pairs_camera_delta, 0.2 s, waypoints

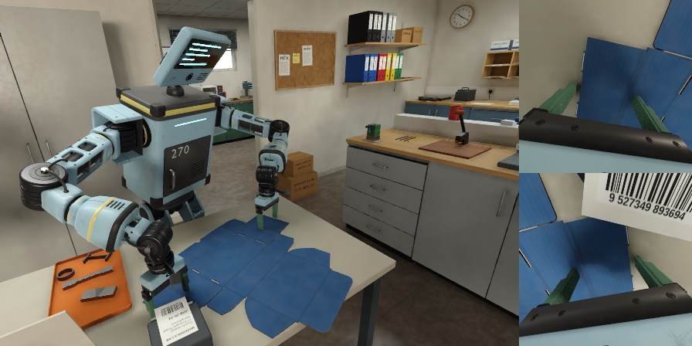R -251 361 765, 6 93 37, -57 34 -75, 100. L 37 202 1149, 4 94 33, -57 29 -77, 100. Base. Camera 607, -5 -93 -35

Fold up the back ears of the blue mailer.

R: position x=+11 y=-13 z=+12 rotation rx=+1.3 ry=+0.1 rz=-0.9 grip=-1 | L: position x=-9 y=-2 z=-15 rotation rx=-1.6 ry=-0.1 rz=+1.0 grip=-1 | base forward=+0 left=+0 turn_left=+0.0
